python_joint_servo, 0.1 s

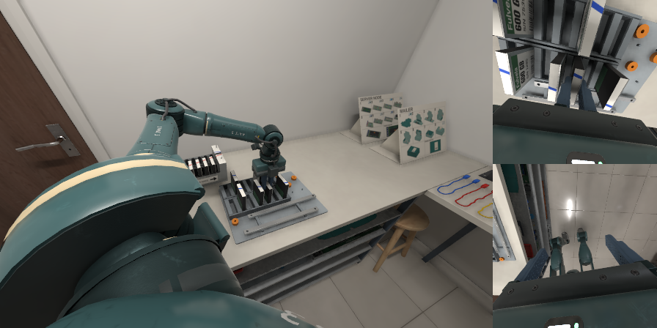R joints 114 37 -90 107 -68 98 -108, 398 -124 313, 0 0 -100, 0 -100 0, 110. L joints 102 73 -116 102 -90 75 102, 421 402 96, 0 0 -100, 96 -28 0, 14. Torso joints 394. Base. Head 54 36. Camera 81 71 538, 48 65 -59, 81 -59 0
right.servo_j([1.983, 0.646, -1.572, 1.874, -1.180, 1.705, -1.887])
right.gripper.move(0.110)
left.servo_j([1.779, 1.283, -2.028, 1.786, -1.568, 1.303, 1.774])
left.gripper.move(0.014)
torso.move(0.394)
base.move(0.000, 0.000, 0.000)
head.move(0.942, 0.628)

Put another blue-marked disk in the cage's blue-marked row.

right.servo_j([1.983, 0.647, -1.571, 1.875, -1.180, 1.704, -1.887])
left.servo_j([1.809, 1.292, -2.004, 1.796, -1.554, 1.351, 1.773])
left.gripper.move(0.000)
head.move(0.939, 0.628)
